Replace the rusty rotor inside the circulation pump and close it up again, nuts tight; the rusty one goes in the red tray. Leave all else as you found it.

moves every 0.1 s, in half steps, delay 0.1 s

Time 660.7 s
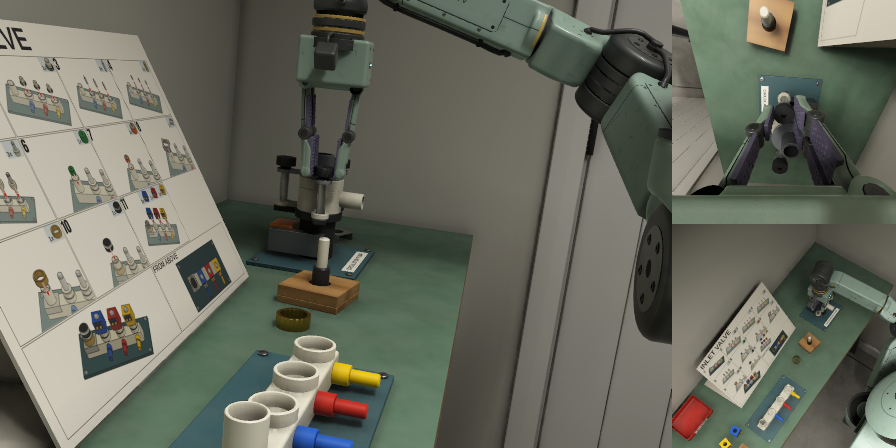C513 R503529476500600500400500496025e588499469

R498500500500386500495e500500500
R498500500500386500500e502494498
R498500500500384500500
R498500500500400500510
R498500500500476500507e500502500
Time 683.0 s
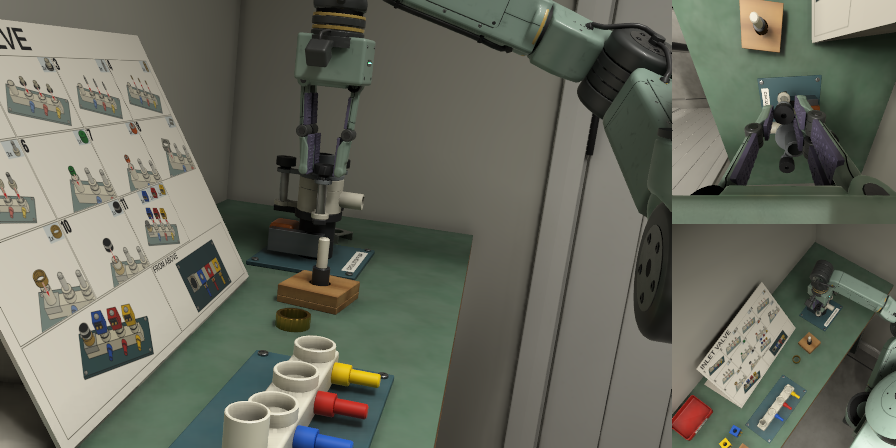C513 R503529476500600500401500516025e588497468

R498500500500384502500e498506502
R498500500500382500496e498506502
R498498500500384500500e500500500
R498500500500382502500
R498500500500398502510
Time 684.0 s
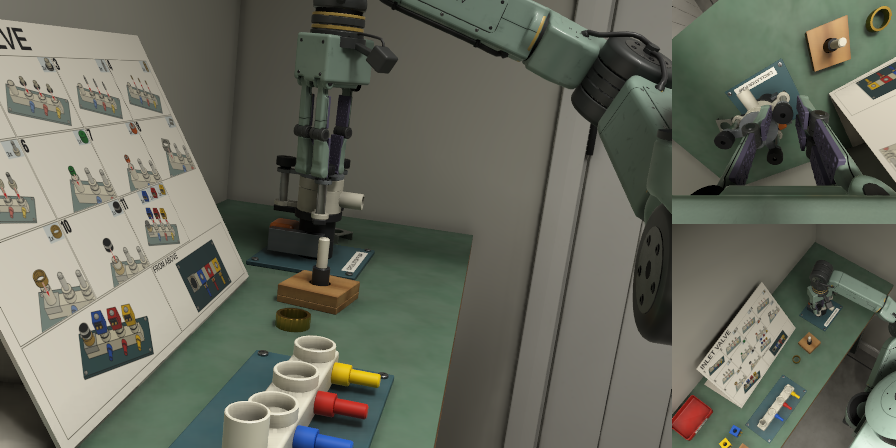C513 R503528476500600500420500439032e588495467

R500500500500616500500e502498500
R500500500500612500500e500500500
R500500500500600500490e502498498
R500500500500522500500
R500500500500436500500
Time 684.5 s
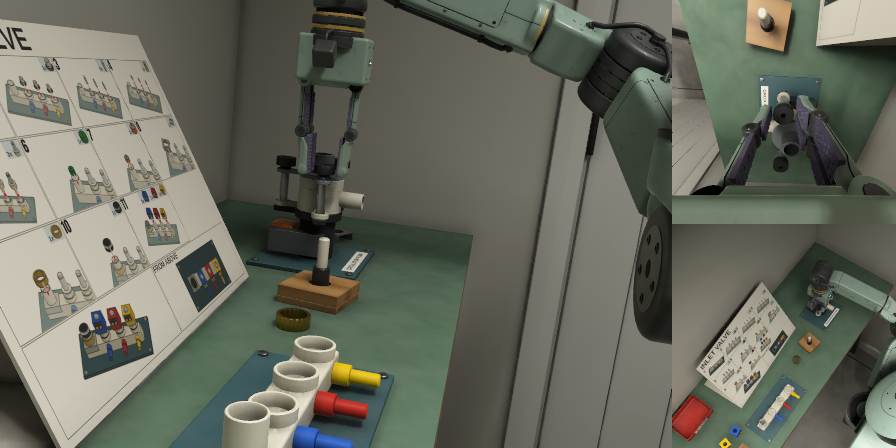C513 R503529476500600500404500528028e588496467

R498500500500394500500e494528513
R498500500500388500500e499508504
R498500500500384500496e500500500
R498500500500386500500e502494498
R498500500500384500500
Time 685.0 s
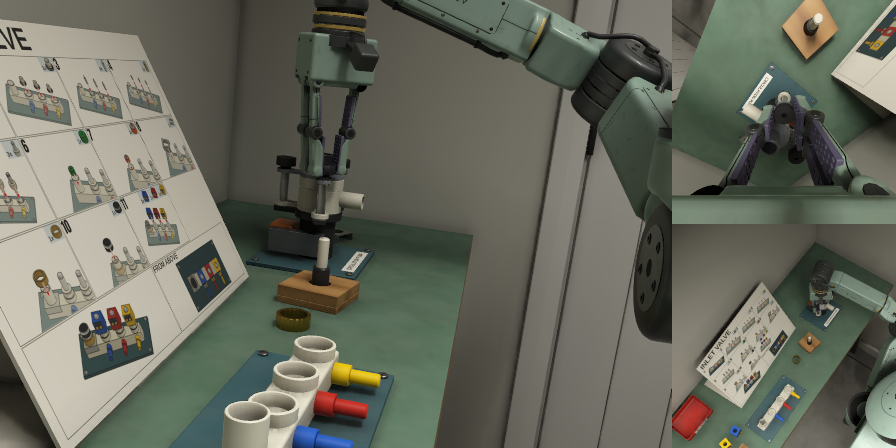C513 R503528476500600500421500439024e588498468

R498500500500400500510
R498500500500478500508e498502500
R498500498500560500500
R502500500500604500500
R502500500498612500500
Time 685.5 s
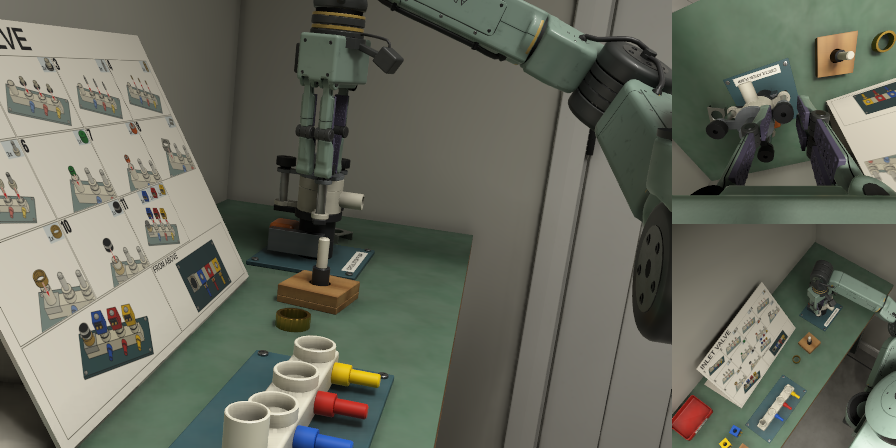C513 R503528476500600500434500425033e588497468

R500500500500612500500e505488493
R500500500500614500500e500500500
R500500500500612502500e500504502
R500500500500600502489e499508504
R500500500500522500500
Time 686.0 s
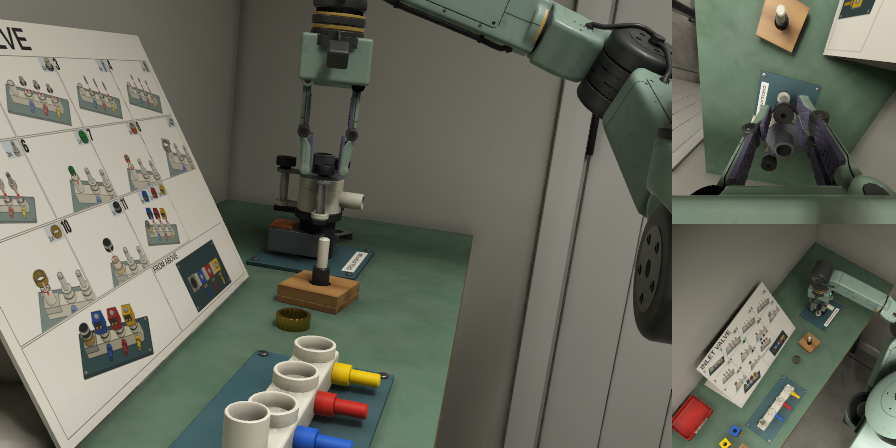C513 R503528476500600500401500517032e589496467

R500500500500438500500
R500500500500394500500e497508505
R500500500500388500500
R500500500500388500500e500496498
R498500500500388500500e498498498
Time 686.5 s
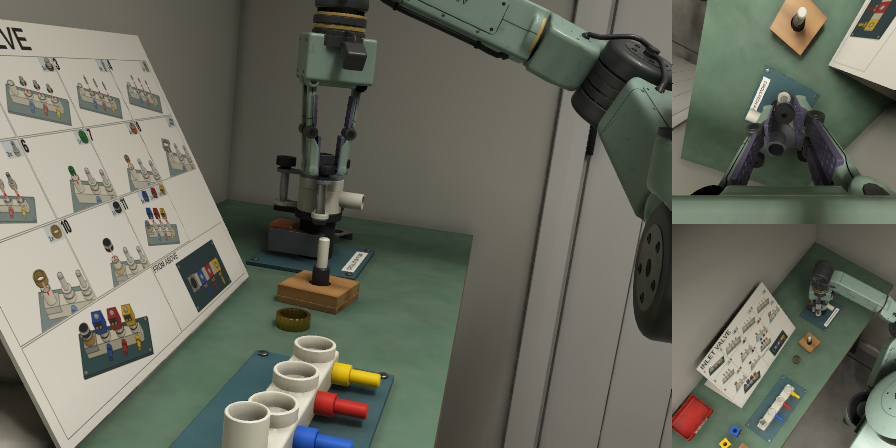C513 R503529476500600500411500455025e588499469

R498500500500388500500
R498500500500402500507
R498500500500478500500
R498500498500562500500
R500498500500604500500
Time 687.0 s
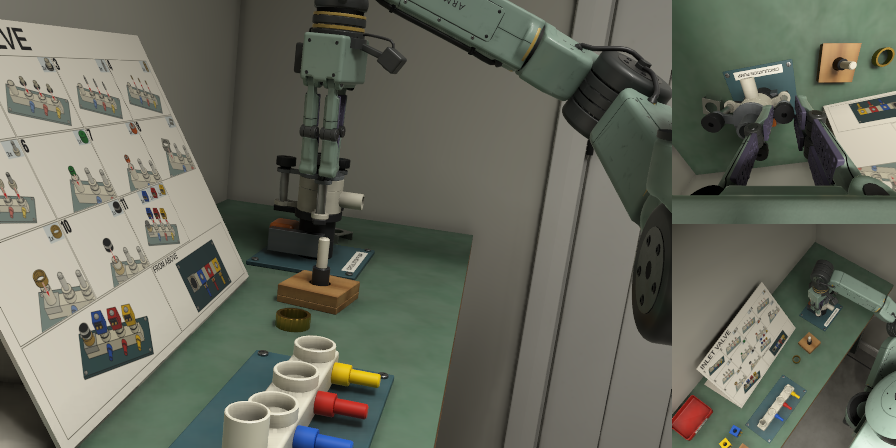C513 R503529476500600500450500413032e587500469

R502498500500612500500e514462484
R502500500500616500500e512468486
R500500500500616500500e505486493
R500500500500614500500e500500500
R500500500500598500489e499508504
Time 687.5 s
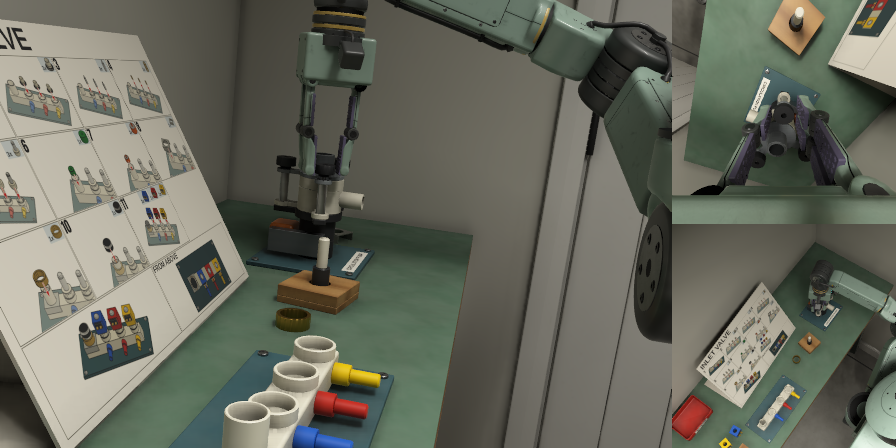C513 R503528476500600500400500498032e588495467

R500500500500520500500
R500500500500438500500
R498500500500394500500e499512504
R498500500500386500500
R498500500500384500500e502496498
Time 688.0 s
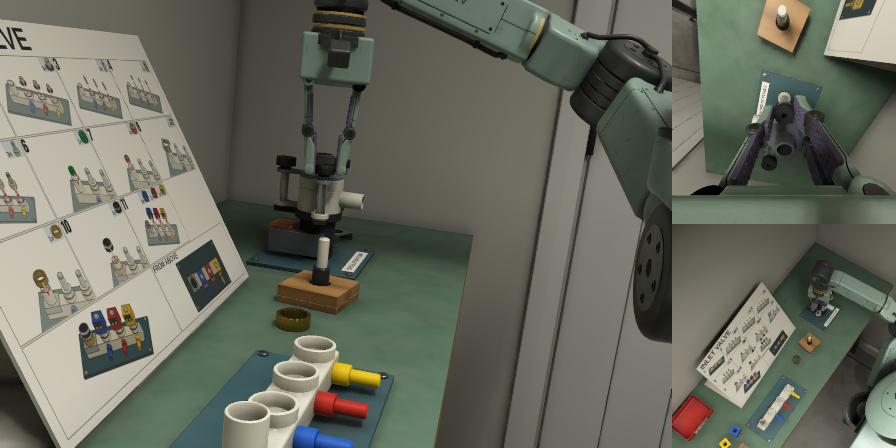C513 R503528476500600500403500476025e587499469

R498500500500384500496e502500500
R498500500500384502500
R498500500500402500510
R498500498500476500507
R498500498500560500500e507480491
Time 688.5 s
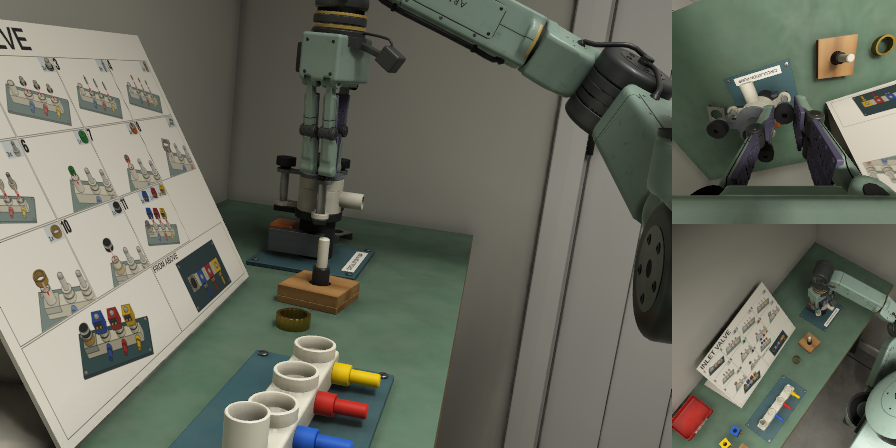C513 R503528476500600500461500408027e586501470

R500500500500604500500
R500500502500616502500
R500500500500616502500e511478490
R502500500500616500500e505490495
R500500500498614500500e500500500
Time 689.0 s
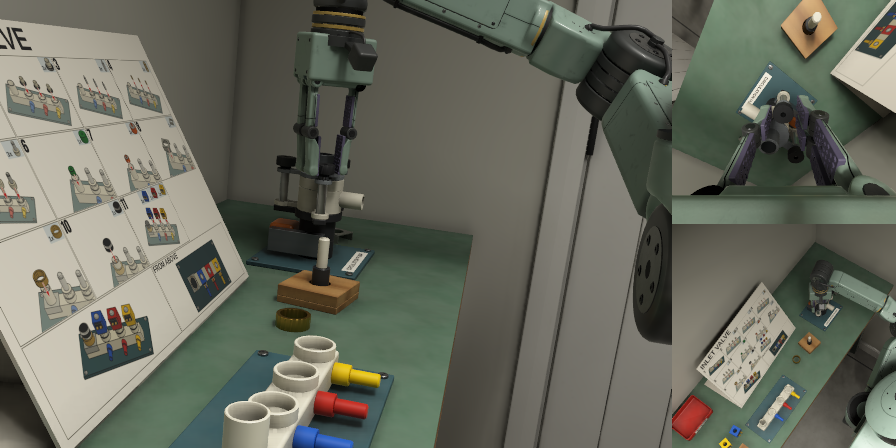C513 R503528476500600500403500477032e588495467

R500500500500606500500e500502500
R500500500500568500500
R500500500500526500500
hold
hold
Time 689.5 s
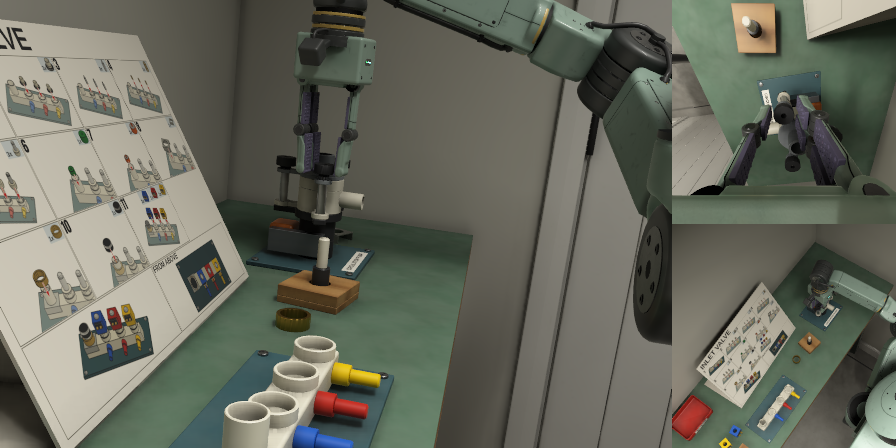C513 R503528476500600500407500538032e588495467

R500500500500452500490
R500500500500406500500
R500500500500386500500e497514506
R500500500500388500500e500504502
R498500500500388500500e502494498
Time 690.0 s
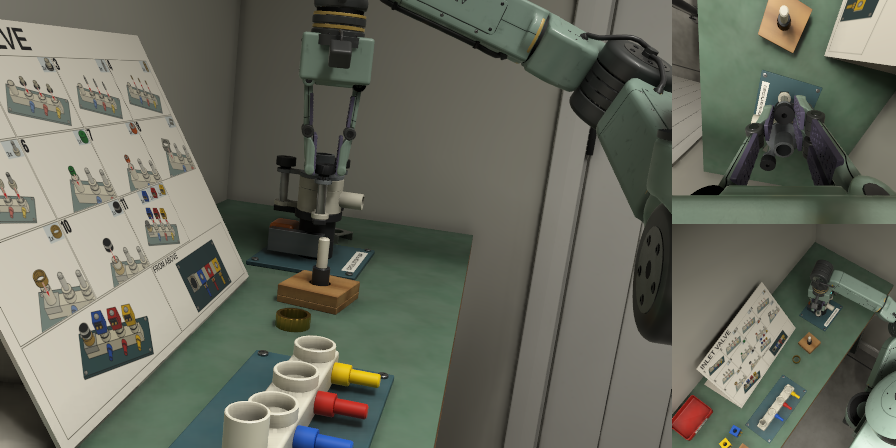C513 R503528476500600500403500475025e588498468

R498500500500386500500e500502500
R498500500500388502496
R498498500500394500500
R498496500500432500500
R498494498500474500500
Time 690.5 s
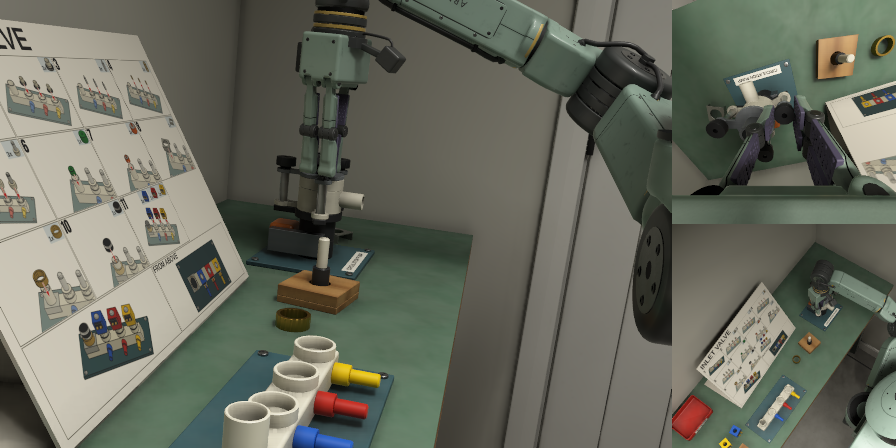C513 R503528476500600500467500406024e586502470

R498494498
hold
hold
hold
R500486500500504500500
R502474498500508500500
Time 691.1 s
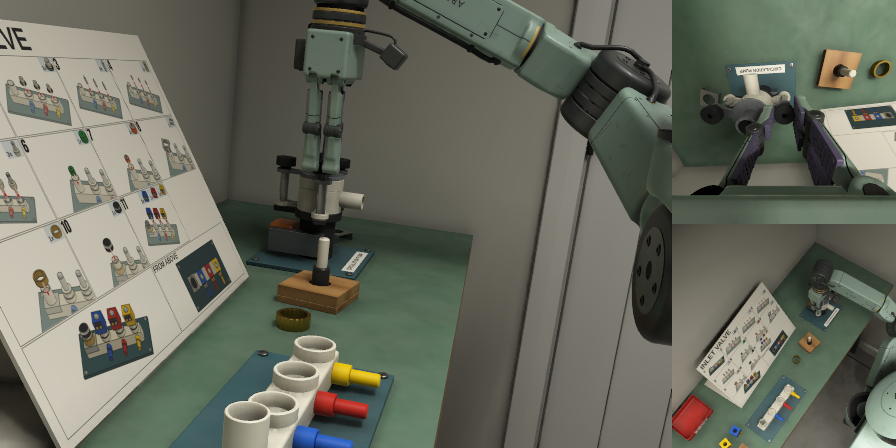C513 R503527476500600500471500404024e585501470

R513472494500518500500
R525482492500528500500
R535500491500534500500
R539518488500536500500
R537530489500536500500e551502493
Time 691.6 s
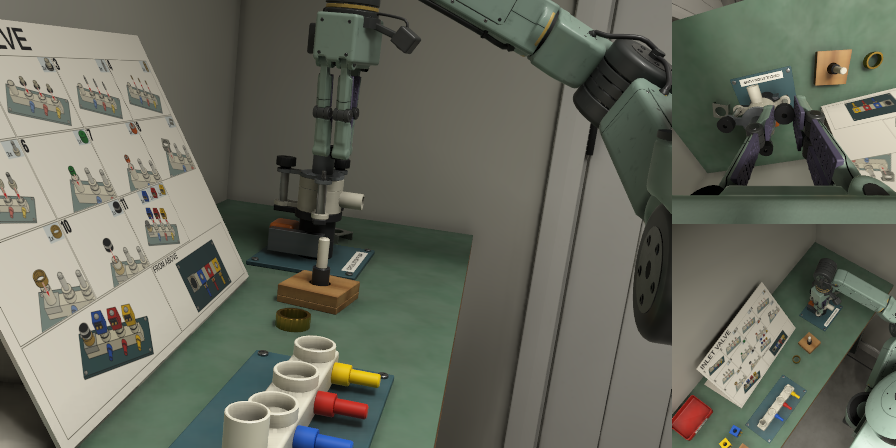C513 R509523474500600500451500413024e592499468

R535534491498534500500
R533536491498536500500
R531538492498536500500
R531540490500536500500
R529538492500534500500
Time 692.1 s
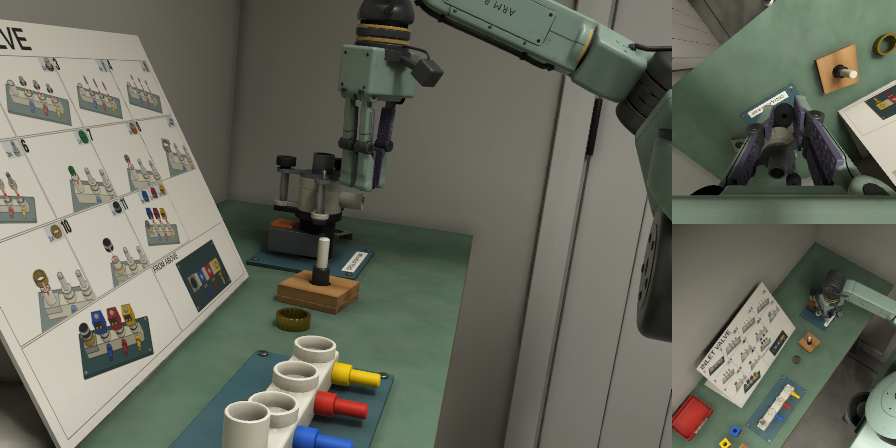C513 R517533472500600500426500433024e604501466

R529540492500534500500
R525540492500534500500
R525542492500536500500
R523542493498536500500
R523544493498534500500
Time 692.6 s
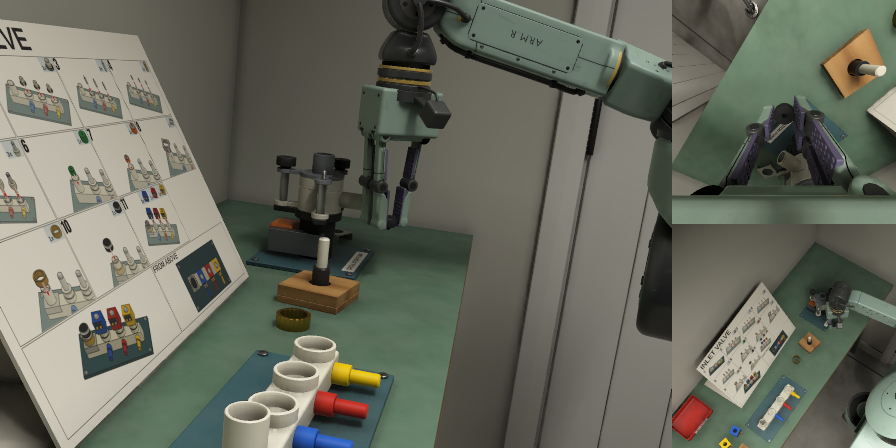C513 R525544470500600501408500461024e614504464

R521544493500534500500e527502488
R520546495500536500500
R516544496500534500500
R510540497500530500500
R506530499500522500500
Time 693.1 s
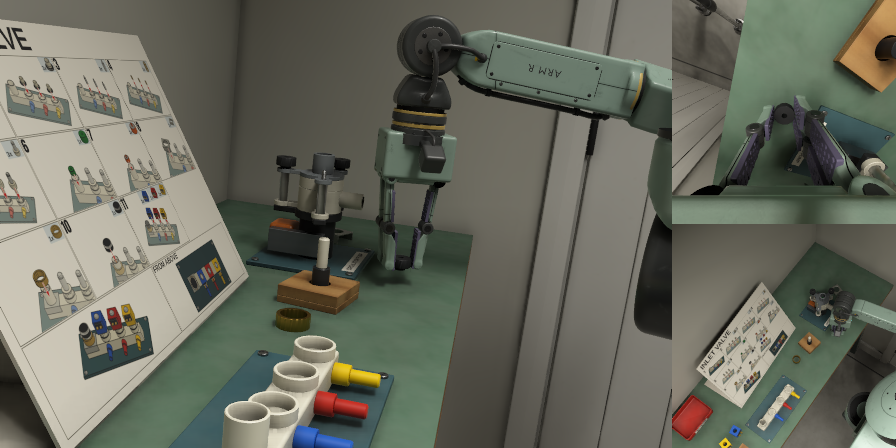C513 R529556468500600500400500491024e619506462

R502516500500512500500
hold
hold
R500502500500500500514
hold
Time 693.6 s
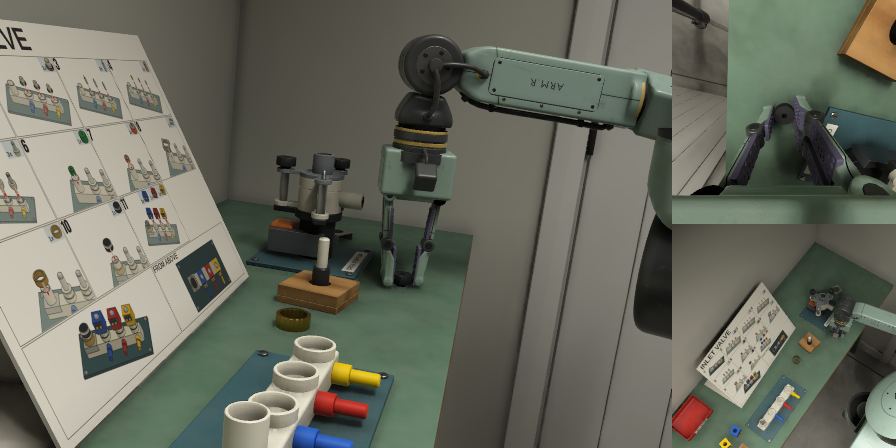C513 R530559468500600500400500499024e620506462

hold
hold
hold
hold
R498476502500512500496
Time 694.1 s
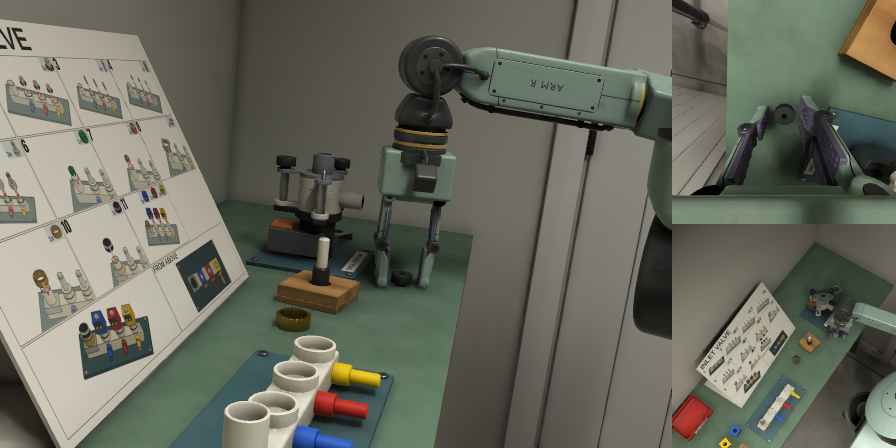C513 R530559468500600500400500499039e620506462

R497450505500524500500
R493436509500532500500
R490432512500536500500
R486430518500536500500e478476501
R485434522500536500500e473488508
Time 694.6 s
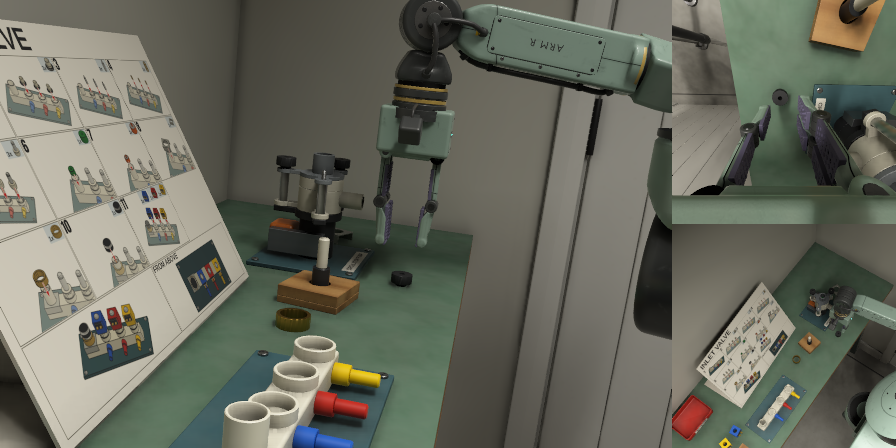C513 R528543471500600501404500527035e616498460

R482436529498536500500e467486509
R478438531500538500500e462492513
R476442534500536500500e458496516
R475446538500536500500e453492513
R472450542500536500500e448496515
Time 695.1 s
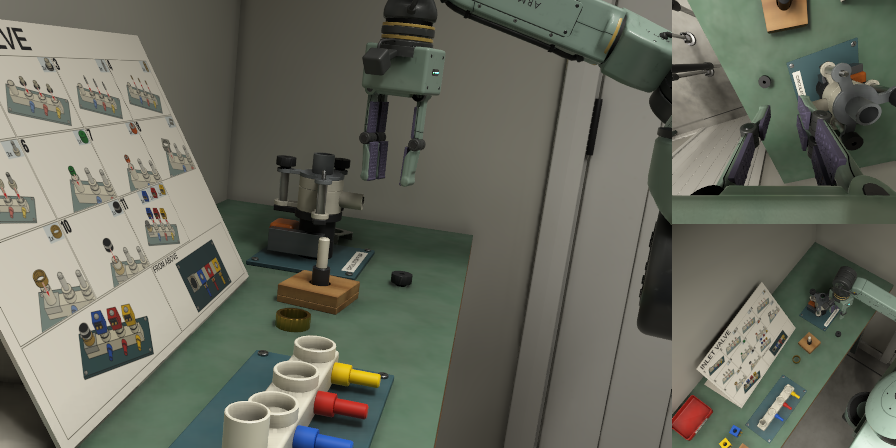C513 R522527479500600499418500557035e606495463

R468452547502538500500e442498516
R465460551502538500500e439498515
R465472551502536500500e439500513
R461490556500538500500e441502510
R463512556500538500500e451504509
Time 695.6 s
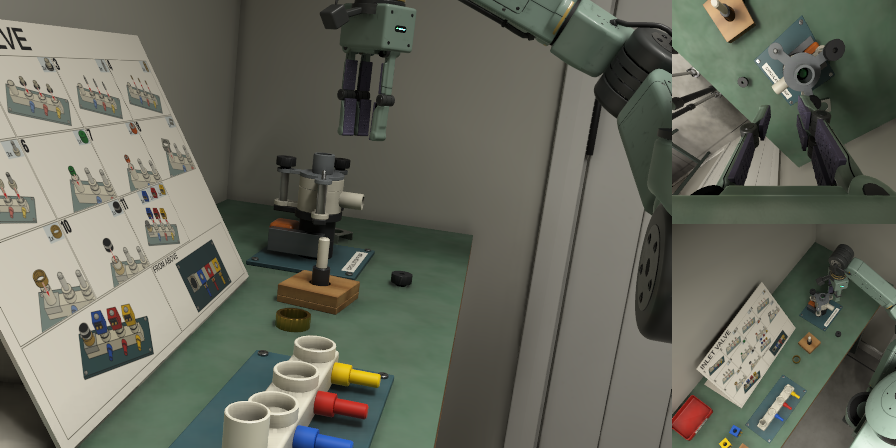C513 R513517493500600499442501582035e590495467

R470538545502536500500
R480556527502534500500
R492554513502528500500
R497538505502520502500
R500520502502510502500
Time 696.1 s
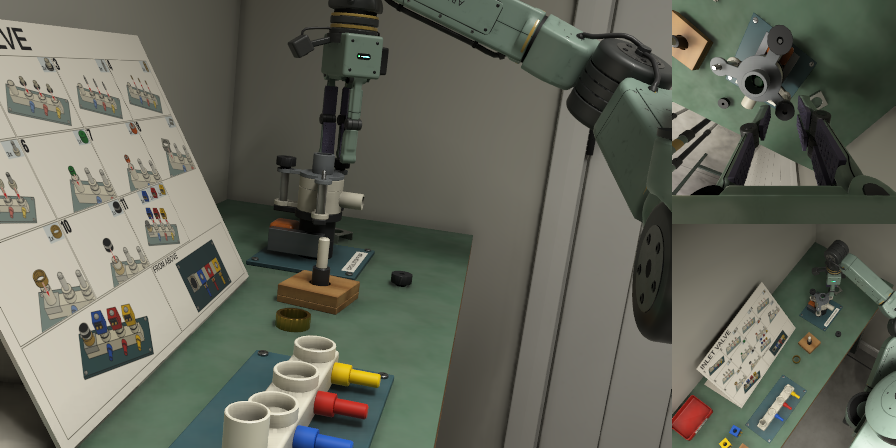C513 R508529499500600500468500595035e587499469

hold
R500500500
hold
R500500500500500500483
hold
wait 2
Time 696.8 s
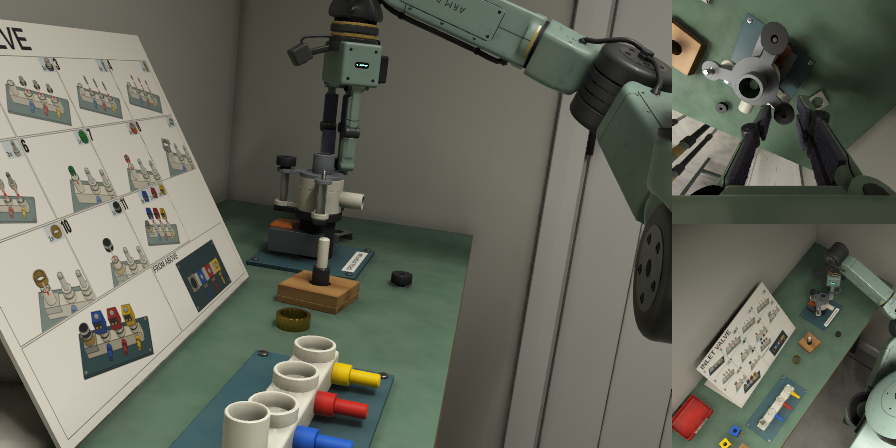C513 R508529500500600500469500595027e587500469

R498500500500494500500
R498498500500462500500
R498498500500426500500e501492496
R498498500500406500490
R498498502500402500500
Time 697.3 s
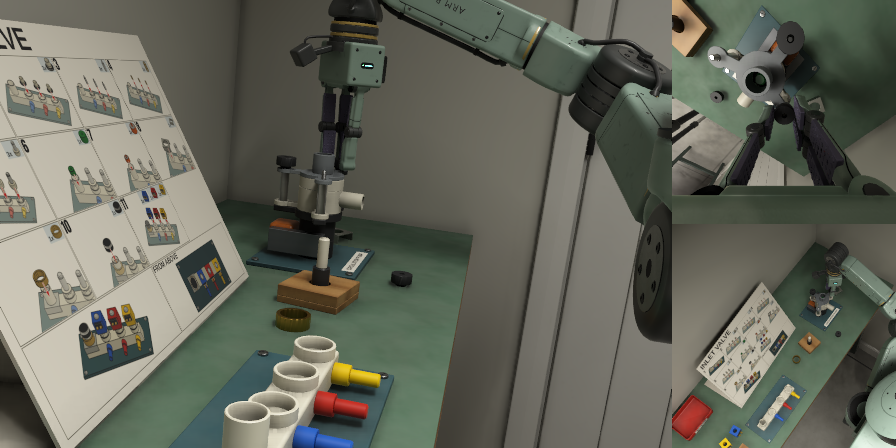C513 R508529499500600500438500578024e587499469

R498498502500402500500e496508503
R498498500500404500506e501488496
R498498500500406500500
R498498500500416500510
R498498500500486500508
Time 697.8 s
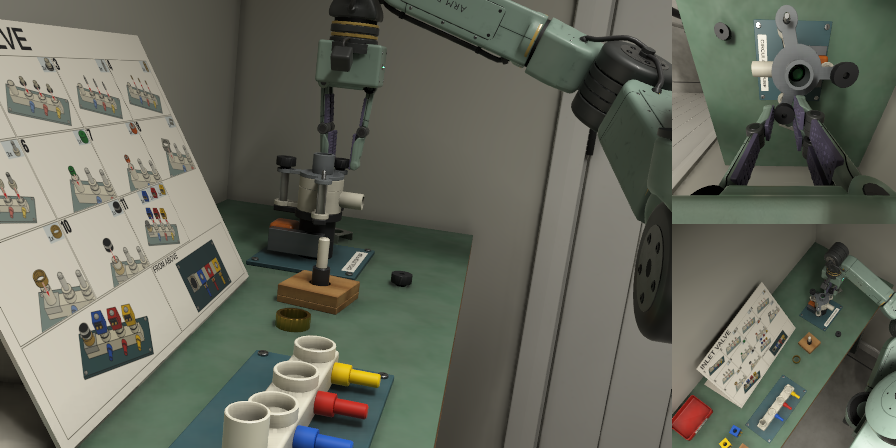C513 R508529499500600500400500503026e587500469

R500500500500566500500e503480492
R500500500500606500500
R500500500500614500500
R500500500500612500500e501492496
R500500500500614500500
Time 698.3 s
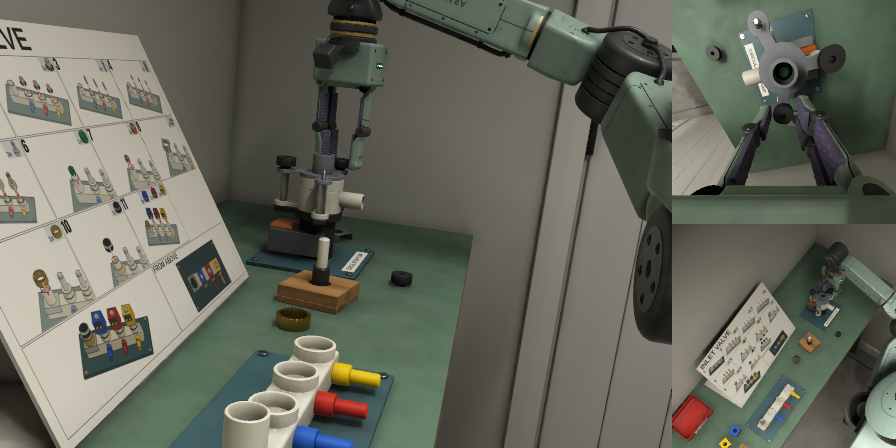C513 R508529500500600500424500564032e588495467

R500500500500612500500e502500500
R500500500500612502500e502502502
R500502500500614502500e501506504
R500500500500614500500e500504502
R500500500500612500500
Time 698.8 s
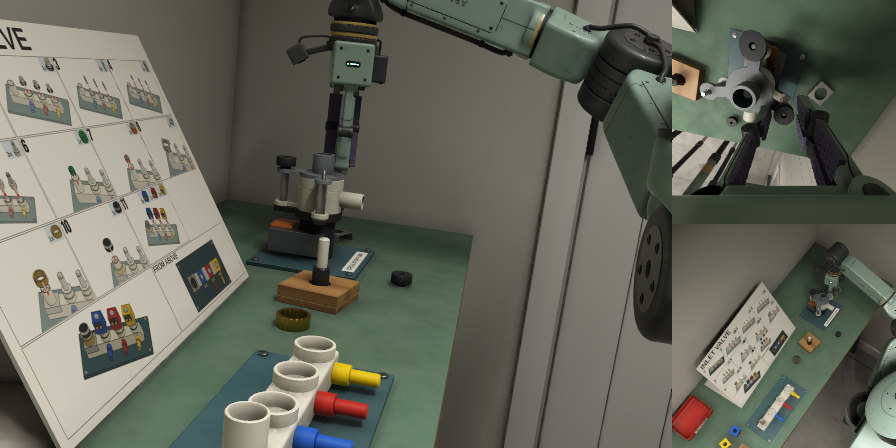C513 R508529500500600500517500599032e588496467

R500500500500612500500e500498498
R500500500500616500500e500504500
R500500500500612500500e502502500
R500498500500614500500e500500500
R500500500500614500500e500500500
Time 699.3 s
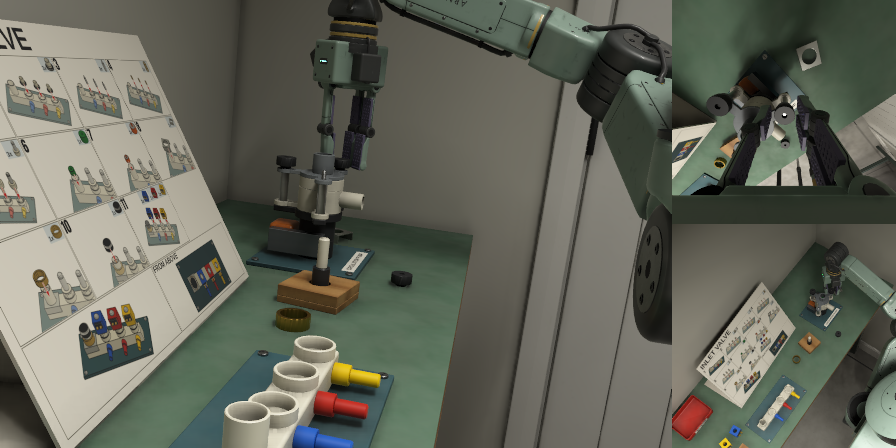C513 R508529500500600500593500536032e588495467

R500500500500612500500e500500500
R500500500500596500489e500504502
R500500500500522500500
R500500500500440500500
R500500500500396500500
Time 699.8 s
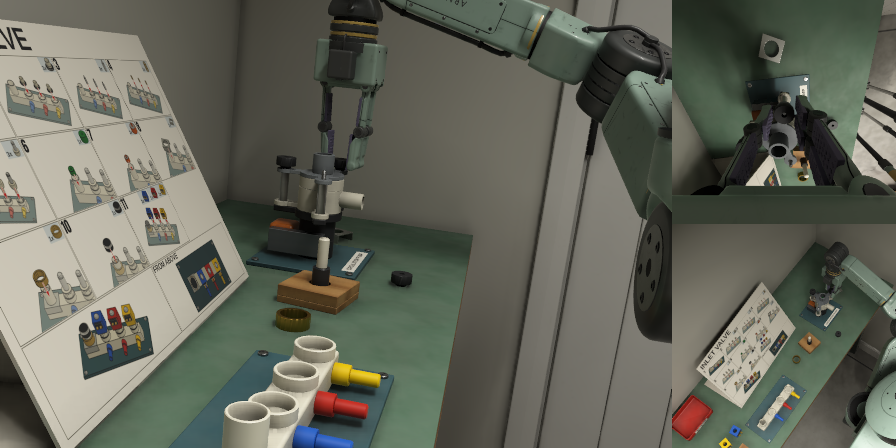C513 R508529500500600500598500479025e588497468

R500500500500388500500
R498500500500386500495e498508502
R498500500500386500500e500498498
R498500500500384500500
R498500500500386500500e500500500
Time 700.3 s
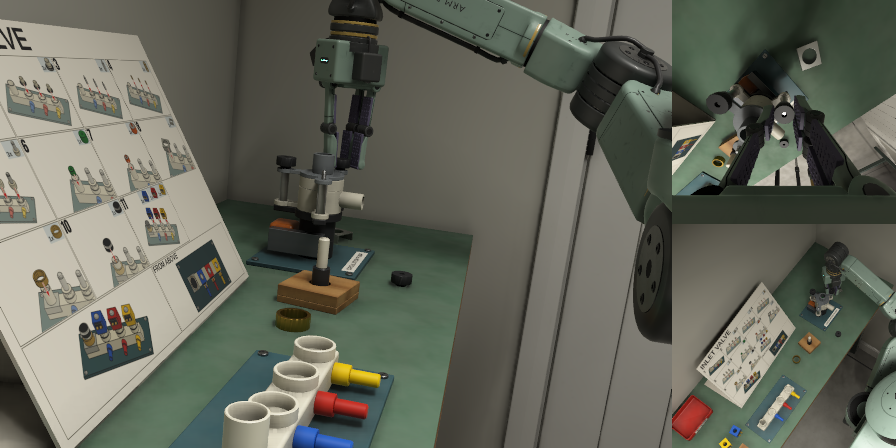C513 R508529500500600500569500573024e587500469

R498500500500388500500e502494498
R498500500500388500500
R498500500500386500500e498506502
R498500500500386500500e502494498
R498500500500386500500
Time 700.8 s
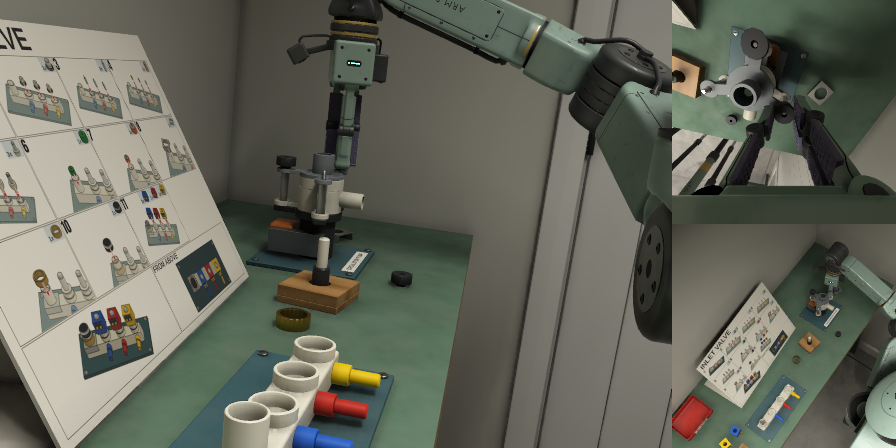C513 R508529500500600500473500596024e587499469

R498500500500384500500
R498500500500388500500e500496498
R498500500500388500500
R498500500500384500500e500502500
R498500500498400500510e498500500
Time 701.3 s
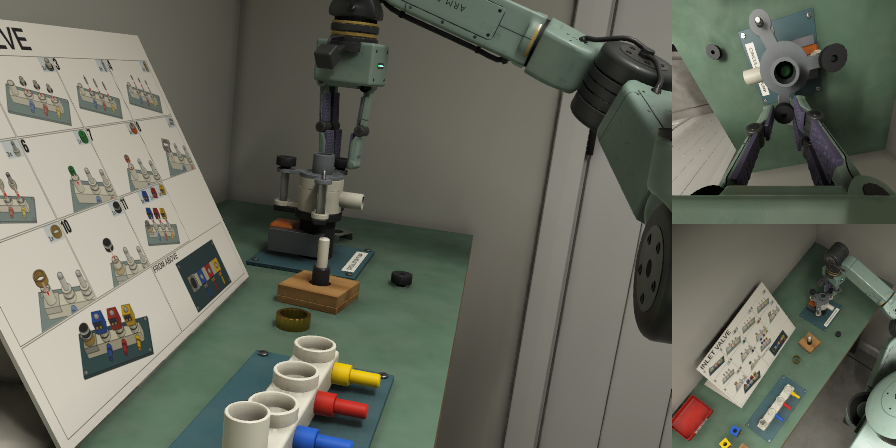C513 R508529500500600500403500526024e587500469

R498500500498478500508
R498500500500562500500
R500500500500604500500
R502500500500614500500
R500500500500614500500
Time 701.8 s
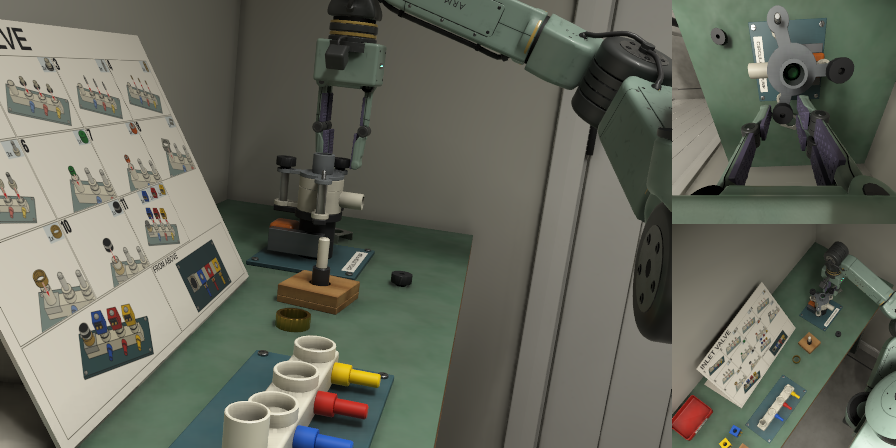C513 R508529500500600500411500546032e588496468

R500500500500614500500e502494498
R500500500500612500500e500504502
R500500500500614500500e500502500
R500500500500614500500e500500500
R500500500500614500500e500504502
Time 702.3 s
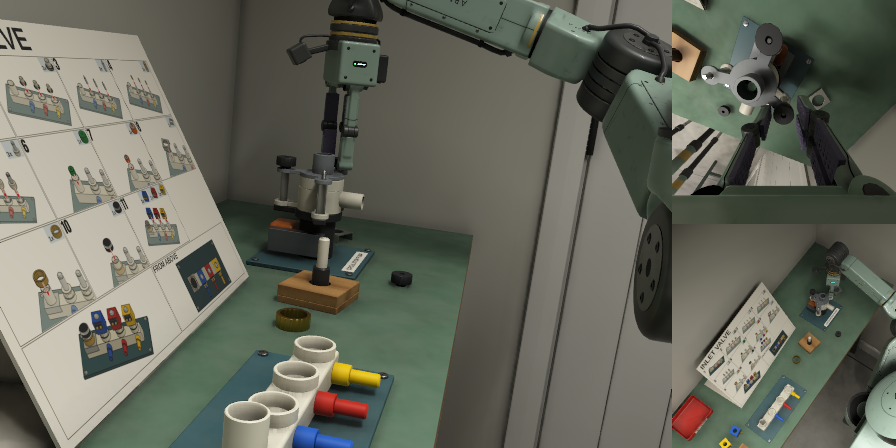C513 R508529500500600500495500600032e588495467

R500500500500616500500
R500500500500612500500e500498498
R500500500500614500500e500504500
R500502500500612500500e500506502
R500500500500616500500e500500500
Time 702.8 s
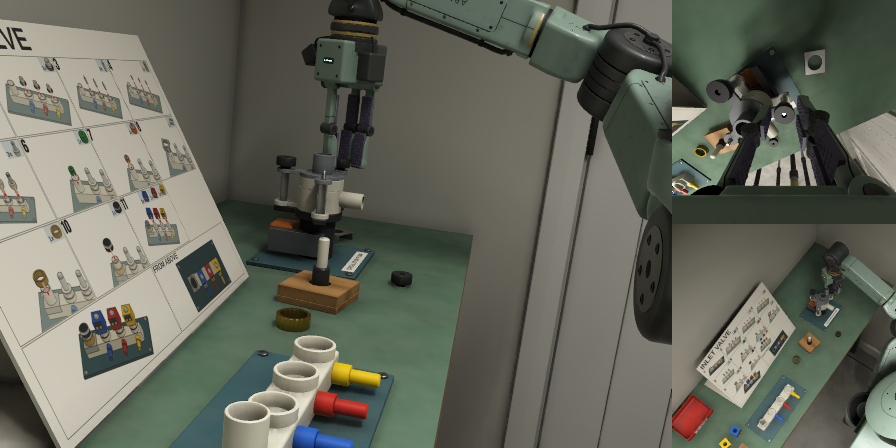C513 R508529500500600500584500555032e588496467

R500498500500612500500e500500500
R500500500500614500500e500500500
R500500500500608500500e500498500
R500500500500568500500
R500500500500524500500
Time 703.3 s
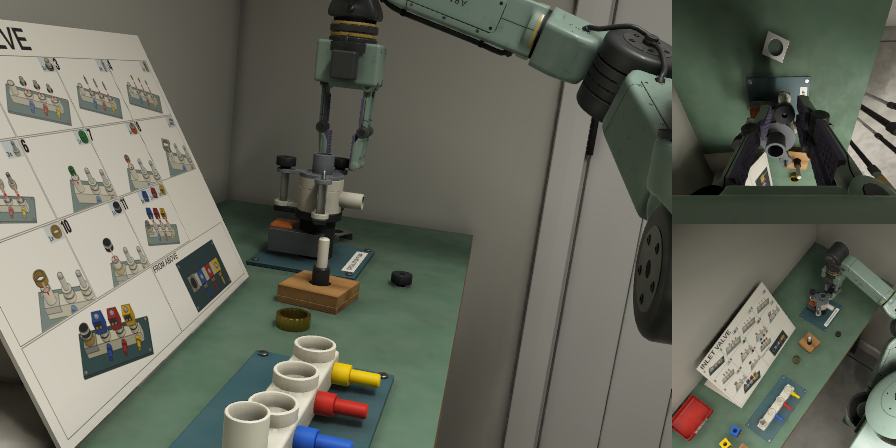C513 R508529500500600500592500461032e588495467

R500500500
hold
R500500500500492500489
R500500500500454500500
R500500500500412500500
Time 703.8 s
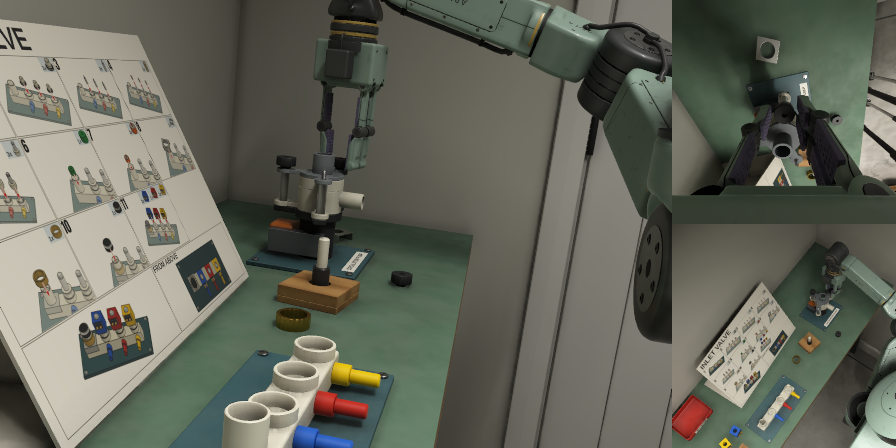C513 R508529500500600500592500462030e588496467

R500500500500390500500
R500500500500386500500
R500500500500386500500
R500500500500388500496e500500500
R500500500500386500500
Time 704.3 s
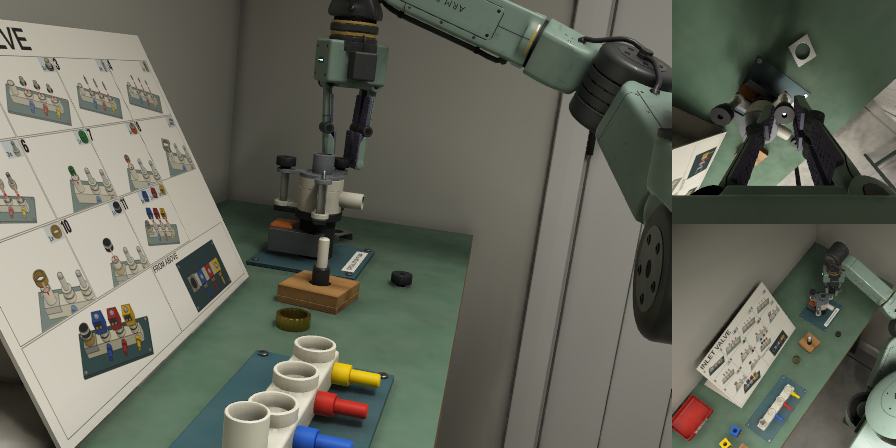C513 R508529500500600500582500557024e587499469

R500500500500388500500e500502500
R500500500500388500500e503490495
R500500500500388500500
R500500500500386500500
R498500500500388500500e498500500
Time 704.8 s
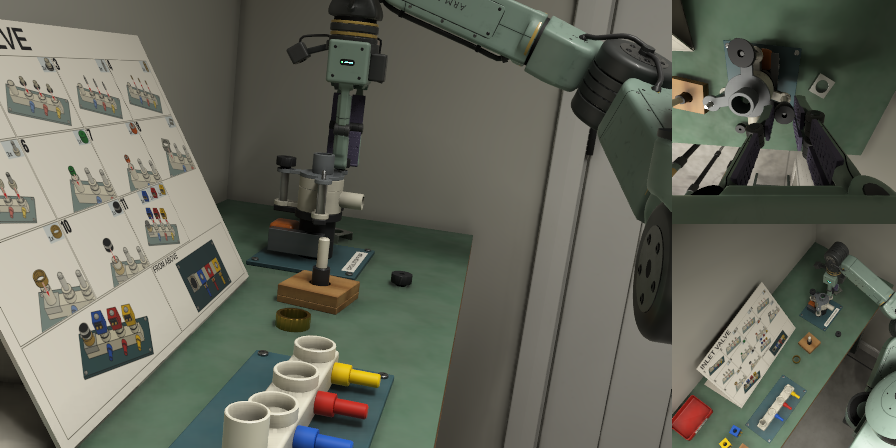C513 R508529499500600500493500600024e587500469

R498500500500388500500e501490496
R498500500500386500500
R498500500500384500500e500502500
R498500500500386500500e500496498
R498500500500386500500
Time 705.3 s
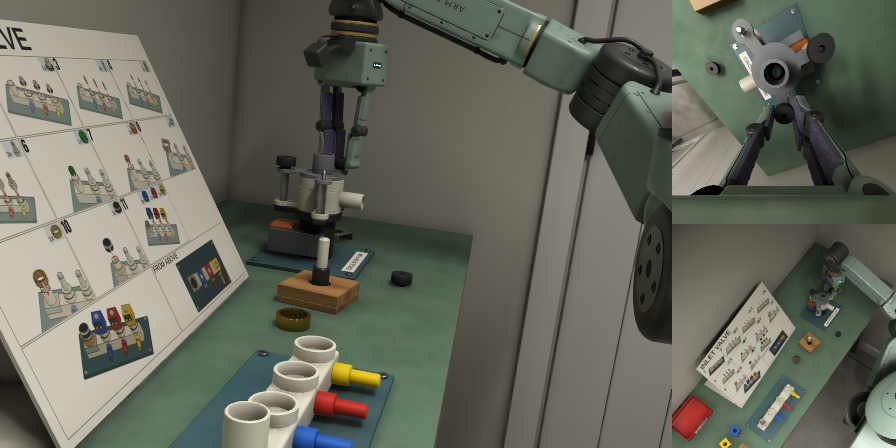C513 R508529499500600500411500545024e587499469

R498500500500400500510
R498500500500480500508
R498500500500560500500
R500500500500604500500
R500500500500614500500
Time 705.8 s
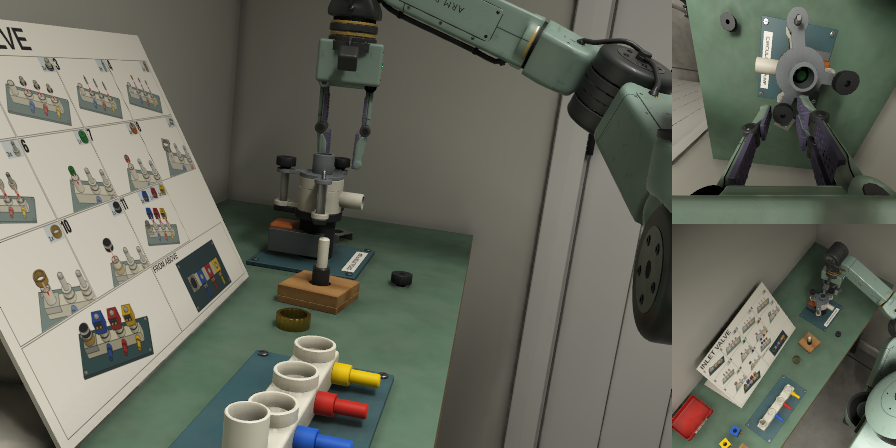C513 R508529500500600500404500528033e587498468

R500500500500612500500
R500498500500614502500
R500500500500614502500e504492497
R500500500500612500500e500500500
R500502500500614500500e498504502
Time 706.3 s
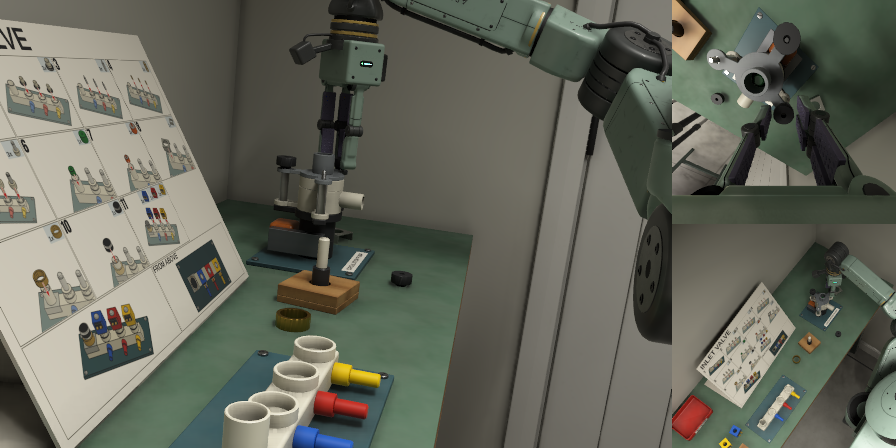C513 R508529500500600500475500597032e588495467

R500500500500612500500e500504502
R500498500500614500500e502502500
R500500500500616500500e500496498
R500500500500612500500e500500500
R500500500500612500500e500502500
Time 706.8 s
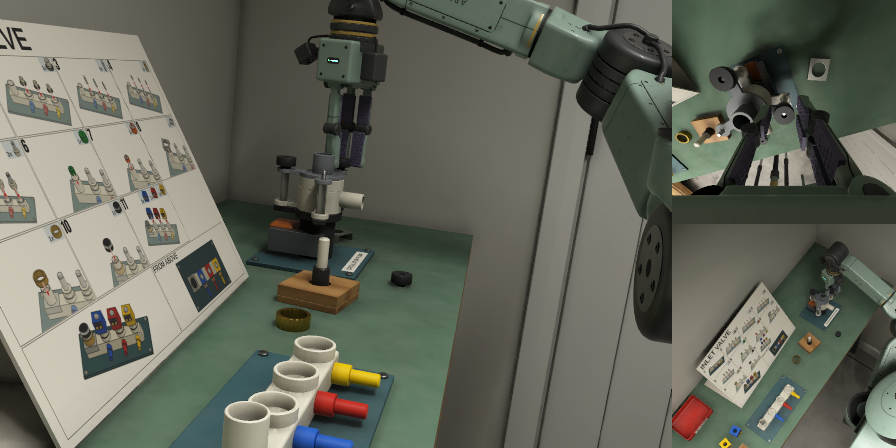C513 R508529500500600500571500570032e588495467

R500500500500612500500e500500500
R500500500500614500500e500502500
R500498500500614500500e502500500
R500500500500612500500e504498497
R500500500500616500500e502500500
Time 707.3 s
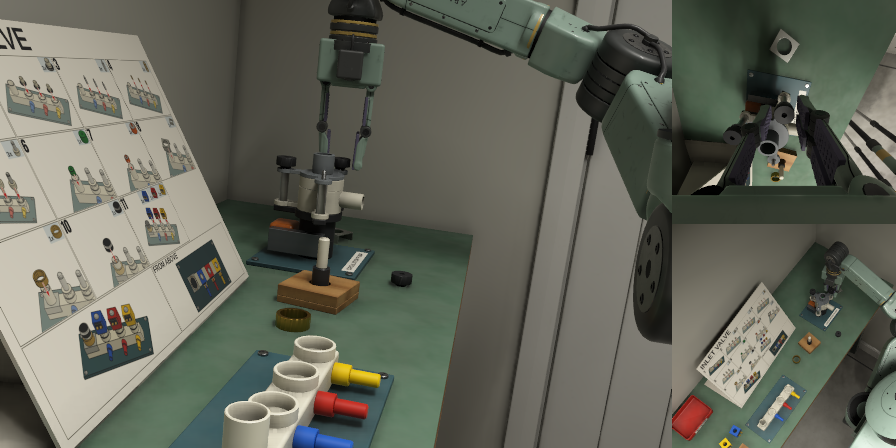C513 R508529500500600500597500476032e588495467

R500500500500600500489e500508502
R500500500500522500500
R500500500500436500500
R500502500500394500500
R500502500500386500500
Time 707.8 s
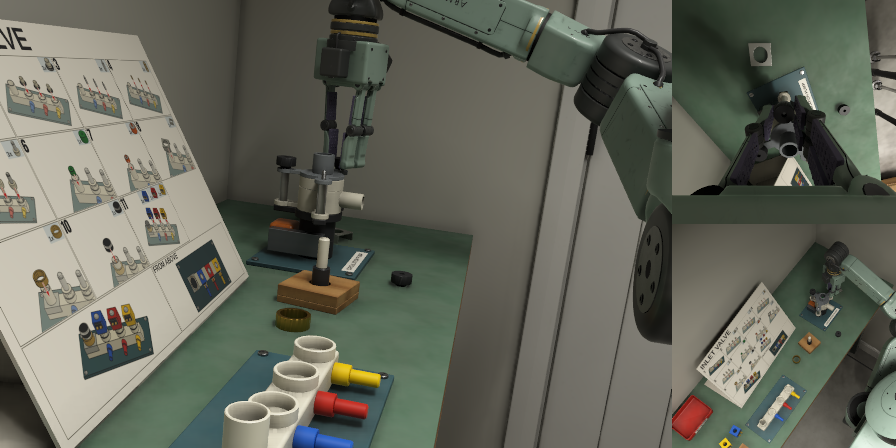C513 R508529500500600500591500458025e587498468

R500502500500388500500e500504502
R500502500500388500496
R500502500500388500500
R500502500500388500500e502494498
R500502500500384500500
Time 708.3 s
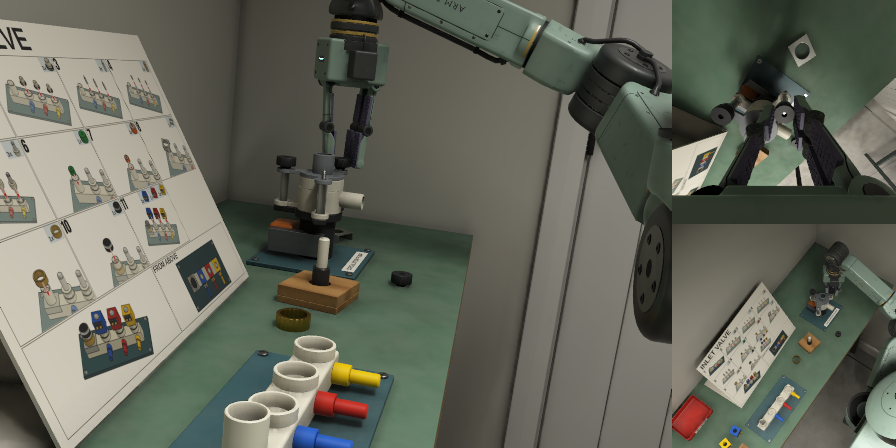C513 R508529500500600500582500557024e587499469

R498502500500388500500
R498502500500386500500e500500500
R498502500500384500500e503490495
R498502500500388500500
R498502500500388500500e500500500
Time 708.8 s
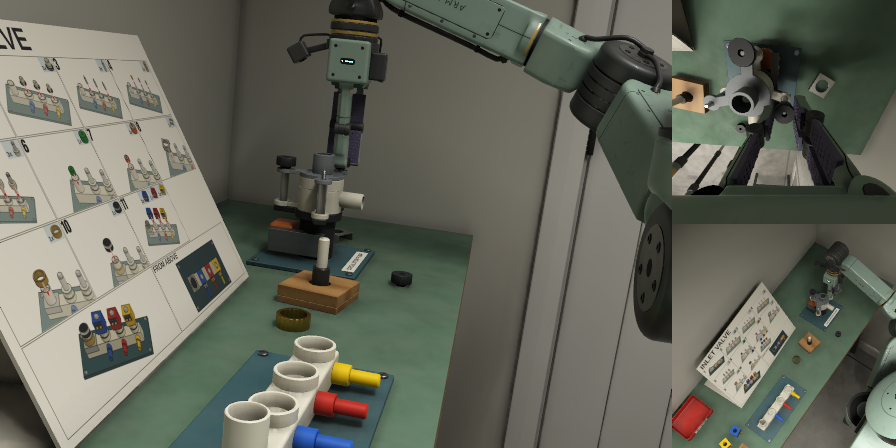C513 R508529499500600500493500600024e587499469

R498502500500386500500e502496498
R498502500500386500500
R498502500500386500500e498508502
R498502500500384500500e502496498
R498502500500386500500
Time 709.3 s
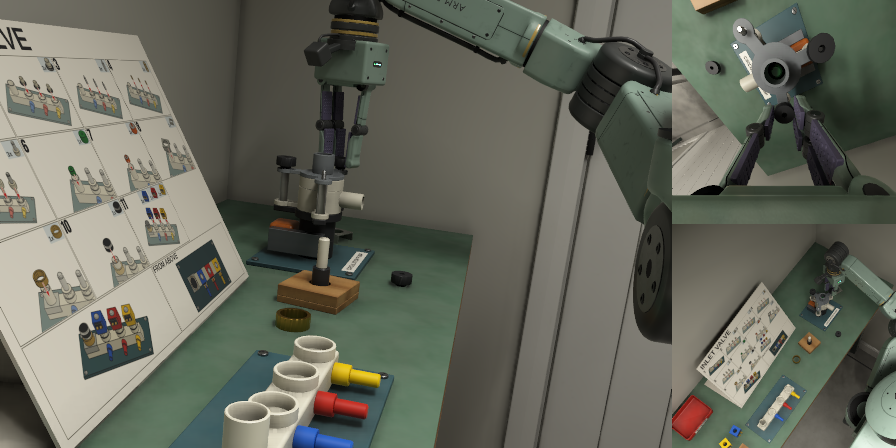C513 R508529500500600500411500545024e587499469

R498502500500402500510
R498502500500480500508
R498502500500560500500
R500498500500606500500
R500498500500614502500
